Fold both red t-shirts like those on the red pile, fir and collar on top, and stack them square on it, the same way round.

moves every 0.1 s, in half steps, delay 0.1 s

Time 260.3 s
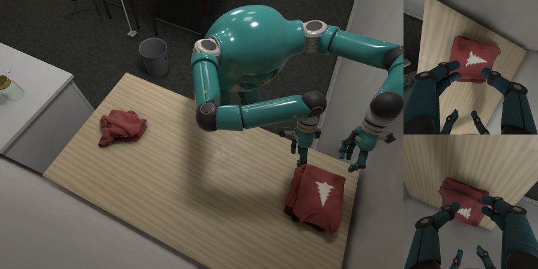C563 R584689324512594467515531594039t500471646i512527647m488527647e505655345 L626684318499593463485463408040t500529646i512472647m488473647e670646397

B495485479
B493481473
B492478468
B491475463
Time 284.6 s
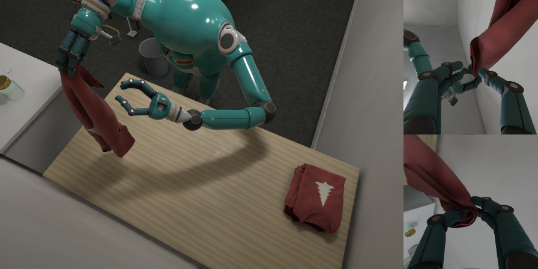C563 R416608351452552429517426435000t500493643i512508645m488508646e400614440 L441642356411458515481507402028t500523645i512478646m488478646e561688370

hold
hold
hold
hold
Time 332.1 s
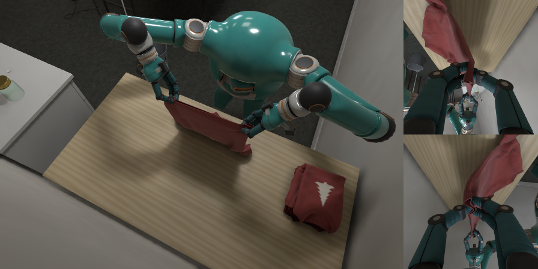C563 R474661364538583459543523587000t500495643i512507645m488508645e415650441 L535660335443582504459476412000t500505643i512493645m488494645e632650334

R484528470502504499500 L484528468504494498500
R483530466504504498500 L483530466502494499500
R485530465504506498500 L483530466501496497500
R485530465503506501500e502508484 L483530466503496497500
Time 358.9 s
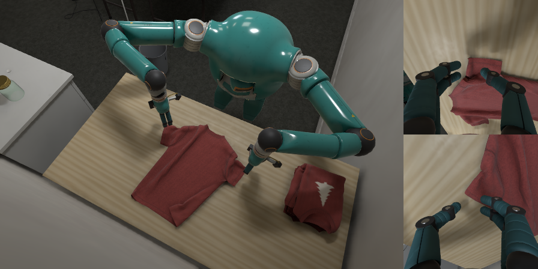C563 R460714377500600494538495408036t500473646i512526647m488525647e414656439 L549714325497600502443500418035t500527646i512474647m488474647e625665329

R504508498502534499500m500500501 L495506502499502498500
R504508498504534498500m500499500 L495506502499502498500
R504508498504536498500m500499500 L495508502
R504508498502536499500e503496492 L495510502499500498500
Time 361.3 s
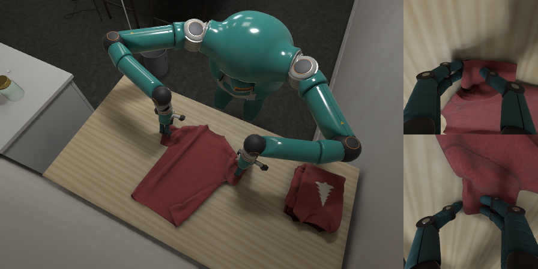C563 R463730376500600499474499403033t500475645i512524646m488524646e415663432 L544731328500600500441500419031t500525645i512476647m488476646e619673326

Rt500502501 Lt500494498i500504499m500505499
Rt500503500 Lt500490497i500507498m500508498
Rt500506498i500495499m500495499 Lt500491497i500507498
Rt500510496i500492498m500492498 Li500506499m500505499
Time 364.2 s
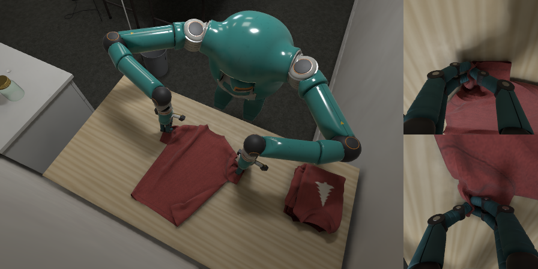C563 R463730376500600500475500403000t500494643i512508645m488508645e414663432 L544731328500600500441500419000t500507643i512492645m488493645e619673326

R494492505498496495500 L511490500502506505500
R491488509495492494500m500494498 L515486500503510507500
R488484512493490490500i500494498 L521482502505512511500
R488484512494488487500 L525482502506512513500
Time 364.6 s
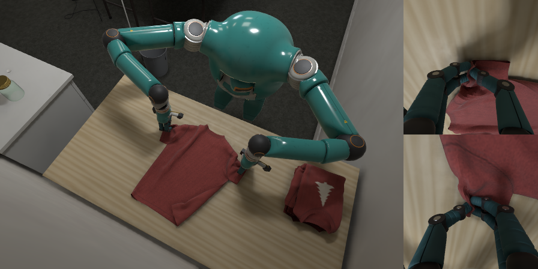C563 R462729377503600498478499402000t500494643i512508645m488508645e414662436 L546729328496600501438499422000t500507643i512492645m488493645e623671328

R489488514494488487500 L526488504506514513500
R491494515493488490500t500506497 L526494508505514511500
R492498517494488492500 L525496513503512512500
R496500519494488492500 L526500515502512510500
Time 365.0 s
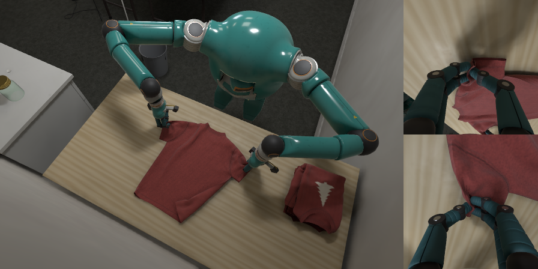C563 R460726380513599493488495401000t500494644i512507645m488508646e412660447 L552726329486599506430495429000t500507643i512492645m488493645e636669333

R498500521494490492500 L528500518501512508500
R501500522495490494500 L527500521503510507500m500504499
R503500523495488494500 L523502523503510507500
R504500520495490494500 L521502523501510508500
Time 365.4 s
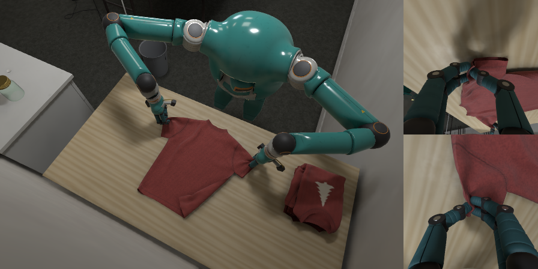C563 R460726385519598491496491400000t500494643i512507645m488508646e412658455 L558726334480598509425491435000t500507643i512492645m488493645e644666338

R507500521496494495500 L520500524501508506500t500494498
R507502521497496497500 L520500524502504504500
R507502521498496496500 L518502525502502504500
R509502520 L516502526502502504500m500505498
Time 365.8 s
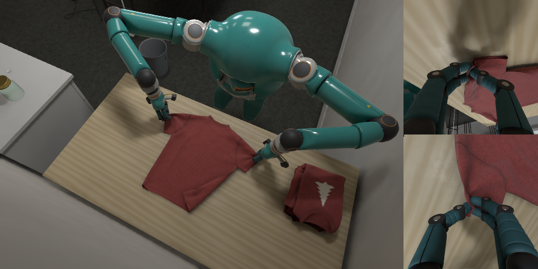C563 R461726389523597488500488401000t500494643i512507645m488508646e412656460 L562726338477597511422488439000t500507643i512492645m488493645e649664342

R508502518499498498500 L513502520501502502500
R507502515 L510502517
R504500509 L506502513501502502500
R502500505 L502500505
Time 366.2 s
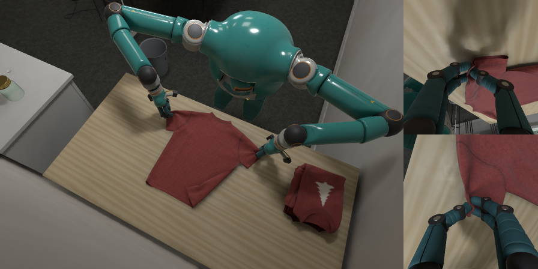C563 R463727393525596488502487401000t500494643i512507645m488508646e413655464 L564727344475596512421487440000t500506643i512492645m488493645e653661345

R501500502499498498500 L503500501
hold
R500500500500500500500
hold
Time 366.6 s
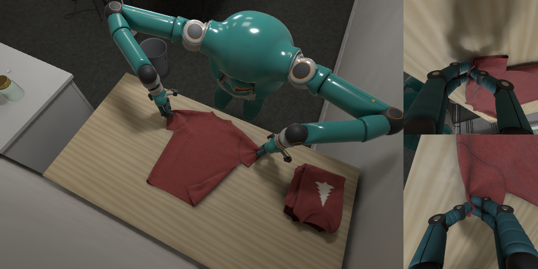C563 R463727393525596488503487401000t500494643i512507645m488508646e413655464 L565727344475596512421487440000t500506643i512492645m488493645e653661346

hold
hold
L498496501498502501500
L498490501496504502500
L497484503494506501500
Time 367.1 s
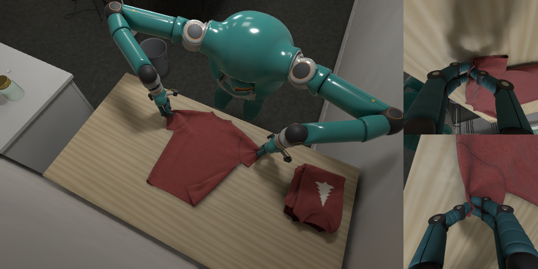C563 R463727393525596488502487401000t500494643i512507645m488508646e413655464 L565726344475596512420486441000t500506643i512492645m488493645e653661346

L495476504492510501500
L491468504489514505500
L487462506487516506500
L484460509485520507500
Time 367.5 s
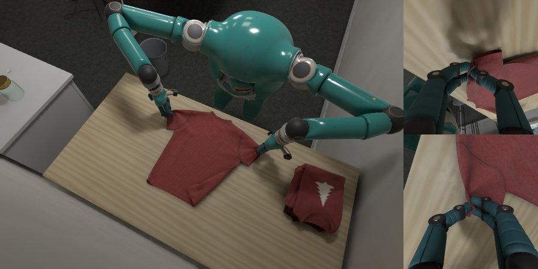C563 R463727393525596488502487401000t500494643i512507645m488508646e413655464 L563721345474596508417481447000t500506643i512492645m488493645e653659346

L483460510483522505500
L481462511482522504500
L479464512483524501500e479494483
L477468512484524498500
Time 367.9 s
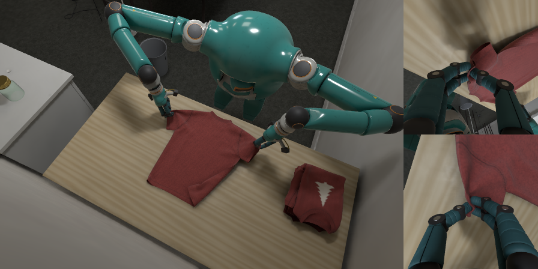C563 R463727393525596488502487401000t500494643i512507645m488508646e413655464 L560712347471596500411473464000t500506643i512492645m488493645e651658345

L473468514483524497500
L472470515482524495500
L470474516482524495500
L470478516482526495500e436516460
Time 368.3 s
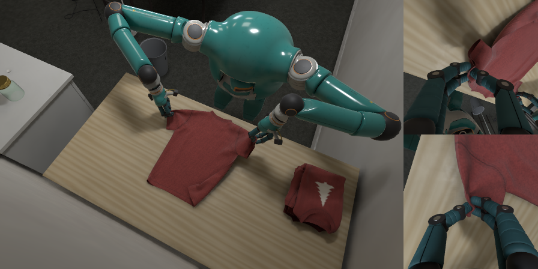C563 R463727393525596488502487401000t500494643i512507645m488508646e413655464 L554705349473596493405472485000t500506643i512492645m488493645e642658338

L470480516484526494500e430522461
L468486516486524493500e425514465
L466490517485524491500
L466490517486526489500
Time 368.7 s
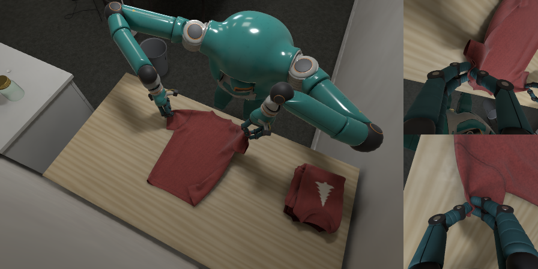C563 R463727393525596488502487401000t500494643i512507645m488508646e413655464 L547701353475596486403476507000t500506643i512492645m488493645e627661330

L466490517488526488500
L464492518488526488500
L464494518489526490500
Re500502500 L465496520491526489500e434476499
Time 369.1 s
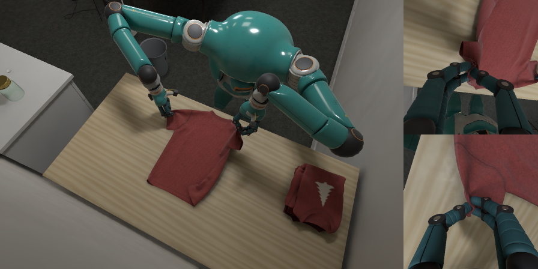C563 R463727393525596488502487401000t500494643i512507645m488508646e413655464 L539699356480596481405486528000t500506643i512492645m488493645e610660325

L465496520490526487500e436464504
L464498518491526489500e438470508
L464502518493528490500e447476508
L464506518495528489500e453476508
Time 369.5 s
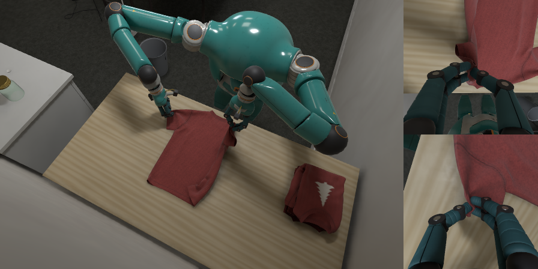C563 R463727393525596488502487401000t500494643i512507645m488508646e413655464 L531698360485596477412498547000t500506643i512492645m488493645e595654325

L464510518495528489500e448486510
L462514519495528489500e445498509
L462516519495528489500e447504508
L464518518495528489500e448502512
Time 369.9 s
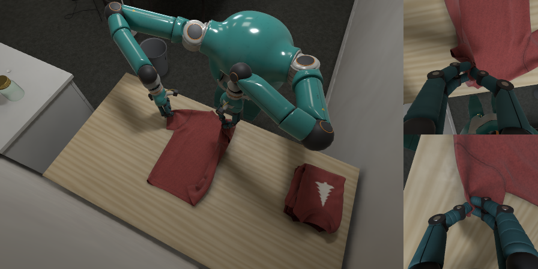C563 R463727393525596488502487401000t500494643i512507645m488508646e413655464 L523701364489596476424507565000t500506643i512492645m488493645e584651327

L466520517495528489500e454494514
L466522517498528490500e463486514
L466526517502528490500e464496514
L468532516502528490500
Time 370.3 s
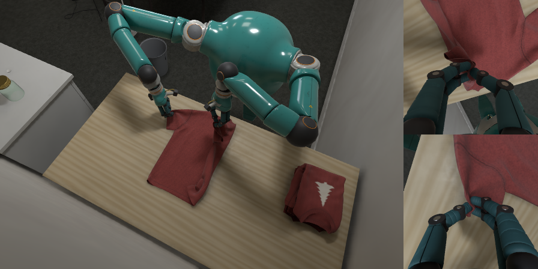C563 R463727393525596488502487401000t500494643i512507645m488508646e413655464 L516705368492597475441516579000t500506643i512492645m488493645e573650330

L469536514502528490500
L471540513503528492500
L477542512503526492500
L482540508501524493500
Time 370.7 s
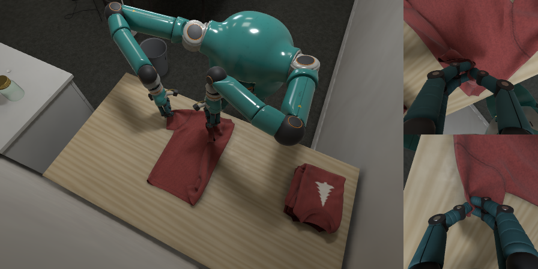C563 R463727393525596488502487401000t500494643i512507645m488508646e413655464 L509713371495598479460518590000t500506643i512492645m488493645e566654332

L485536505502522495500
L490530502503520497500
L494526501503516497500
L496518500501510497500
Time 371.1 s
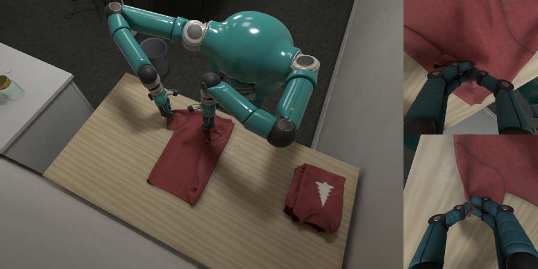C563 R463727393525596488502487401000t500494643i512507645m488508646e413655464 L505721372496598481477518596000t500506643i512492645m488493645e562660333

L498510501501506497500
hold
hold
L500500500
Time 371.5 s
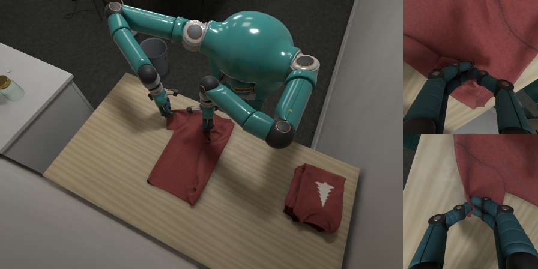C563 R463727393525596488502487401000t500494643i512507645m488508646e413655464 L505724372497598482483517597000t500506643i512492645m488493645e562661333

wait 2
L498504501
L497510503
L494516505
L492518506
L494516505
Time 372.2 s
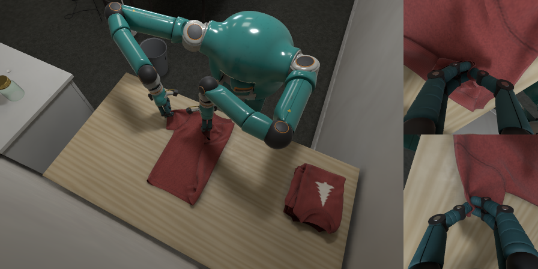C563 R463727393525596488502487401000t500494643i512507645m488508646e413655464 L504726373497598482483517597000t500506643i512492645m488493645e561663333

L495510504
L498506501t500497499i500503499m500503499
L500502500t500504501i500498501m500497501
Lt500508502i500494501m500493501
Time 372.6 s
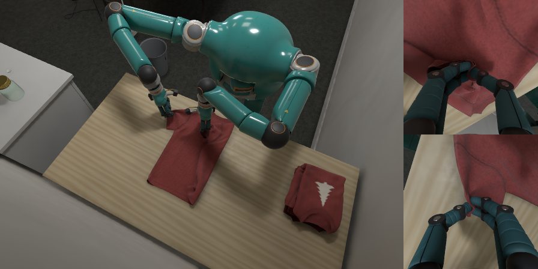C563 R463727393525596488502487401000t500494643i512507645m488508646e413655464 L503728374497598482483517597000t500507643i512492645m488493645e559664334

L500498500t500509502i500494501m500493501
Lt500506501
Lt500505501i500495501m500495501
Lt500503500m500496500
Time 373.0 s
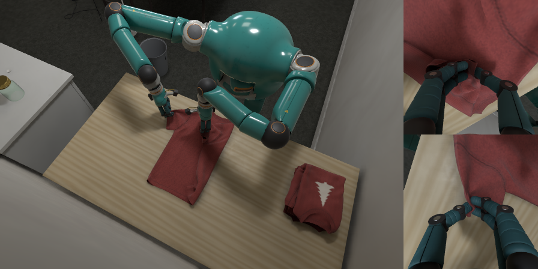C563 R463727393525596488502487401000t500494643i512507645m488508646e413655464 L503728374497598482483517597011t500515645i512487646m488487646e559664334

hold
hold
Lt500504500i500496500m500496500
L500498500
hold
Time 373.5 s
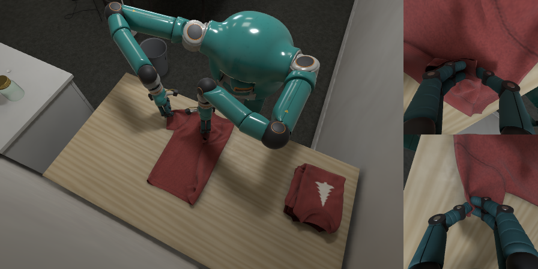C563 R463727393525596488502487401000t500494643i512507645m488508646e413655464 L503728374497598482483517597021t500519645i512482647m488482646e559664334

Lt500501500i500499500m500499500
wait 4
L500496500
L500492500t500502500i500498500m500498500
L500484500
